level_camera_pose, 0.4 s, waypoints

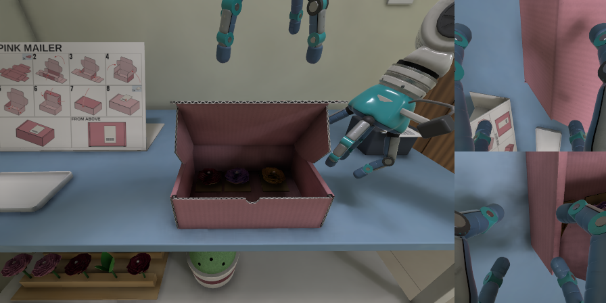R 201 191 288, -40 92 0, -62 -27 73, 66, tips 0 -40 123, 39 0 123, 0 39 123, -40 0 123. L 47 5 289, 0 96 28, 69 20 -70, 126, tips 0 71 123, 71 0 123, 0 -71 123, -71 0 123. Base. Head 0 32. Camera 288, 0 53 85, 100 0 0
R550548322460592500438473573066t500500500i500500500m500500500r500500500 L512501322500596528569520430126t500500500i500500500m500500500r500500500 B500500500 E500500

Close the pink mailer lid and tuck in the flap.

R547554322460592499436473572066m500499500 L511509322499596528571520432126t500500501
